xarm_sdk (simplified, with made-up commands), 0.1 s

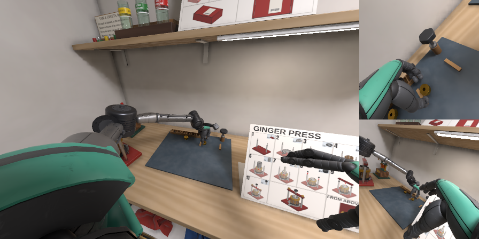R 375 1 271, -4 64 -77, 49 68 54, 96, tips 15 -12 123, 21 106 124, 4 106 125, -13 107 122, -28 104 102. L 608 402 48, 0 0 -100, -98 -20 0, 42, tips 15 -18 124, 24 -75 126, 6 -75 126, -10 -40 66, -21 -39 60. Base. Head 46 26. Camera 98 66 527, 59 64 -48, 71 -70 -5
right.set_servo_cartesian([374.7, 0.8, 271.3, 144.8, -20.2, 157.8])
right.set_gripper_position(850)
right.move_thumb(14.9, -12.0, 123.1)
right.move_index(21.1, 105.7, 124.2)
right.move_middle(4.0, 106.3, 125.3)
right.move_ring(-12.5, 106.7, 121.6)
right.move_little(-28.2, 104.4, 102.2)
left.set_servo_cartesian([608.4, 402.2, 47.9, 179.8, 0.1, -78.7])
left.set_gripper_position(371)
left.move_thumb(14.9, -18.4, 124.4)
left.move_index(23.6, -75.2, 125.6)
left.move_middle(6.4, -75.4, 125.6)
left.move_ring(-9.7, -39.9, 66.1)
left.move_little(-21.4, -38.7, 59.5)
base.move(0.0, 0.0, 0.0)
head.move(45.8, 25.9)

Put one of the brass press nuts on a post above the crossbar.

right.set_servo_cartesian([374.6, 0.8, 271.4, 144.8, -20.2, 157.8])
left.set_servo_cartesian([607.8, 403.0, 44.0, 179.8, 0.2, -78.8])
left.set_gripper_position(373)
left.move_thumb(15.1, -18.6, 124.4)
left.move_middle(6.6, -75.5, 125.6)
left.move_ring(-9.8, -40.4, 65.5)
left.move_little(-21.2, -38.7, 59.4)
head.move(45.6, 25.8)
